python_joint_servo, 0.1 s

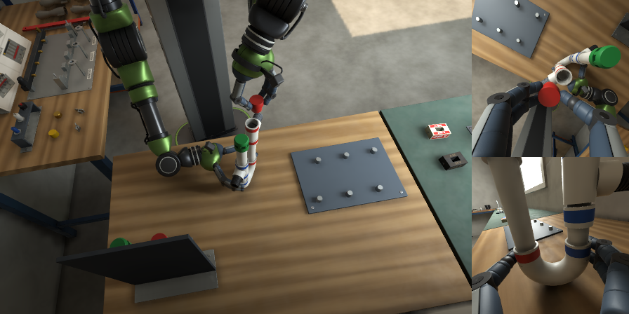R joints 3 9 40 87 -87 -36, 518 -30 51, 69 71 -11, 72 -70 -1, 96, tips 0 -54 145, 12 60 146, -12 59 146. L joints -20 11 118 33 -103 133, 478 21 290, 5 3 -100, 16 -99 -2, 24, tips 0 21 144, 12 -19 146, -12 -20 146. Torso joints 775. Base. Camera 890 -160 810, -48 13 -87, 38 92 -7
right.servo_j([0.055, 0.163, 0.701, 1.521, -1.511, -0.630])
right.gripper.move(0.096)
right.move_thumb(0.000, -0.054, 0.145)
right.move_index(0.012, 0.060, 0.146)
right.move_middle(-0.012, 0.059, 0.146)
left.servo_j([-0.350, 0.191, 2.063, 0.571, -1.799, 2.321])
left.gripper.move(0.024)
left.move_thumb(0.000, 0.021, 0.144)
left.move_index(0.012, -0.019, 0.146)
left.move_middle(-0.012, -0.020, 0.146)
torso.move(0.775)
base.move(0.000, 0.000, 0.000)

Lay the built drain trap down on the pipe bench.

right.servo_j([0.055, 0.164, 0.698, 1.522, -1.511, -0.631])
right.gripper.move(0.082)
right.move_thumb(0.000, -0.014, 0.140)
right.move_index(0.012, 0.023, 0.145)
right.move_middle(-0.012, 0.023, 0.145)
left.servo_j([-0.375, 0.244, 1.976, 0.556, -1.759, 2.319])
left.gripper.move(0.009)
left.move_thumb(0.000, -0.009, 0.130)
left.move_index(0.012, 0.007, 0.133)
left.move_middle(-0.012, 0.009, 0.132)
